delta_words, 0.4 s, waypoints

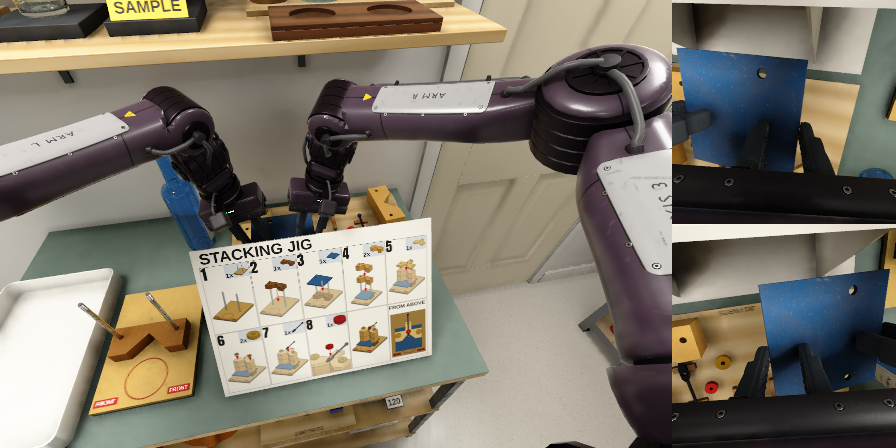R -56 483 436, -24 97 -4, -95 -25 -17, 31. L -165 483 416, 24 97 4, -95 24 -17, 31. Base. Head -11 46. Camera 1512, 0 73 69, 100 0 0

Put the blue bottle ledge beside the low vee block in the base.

R left 3 up 2 near 2 tipleft 1 close 1 L right 4 up 1 near 1 tipright 1 close 1 B500500500
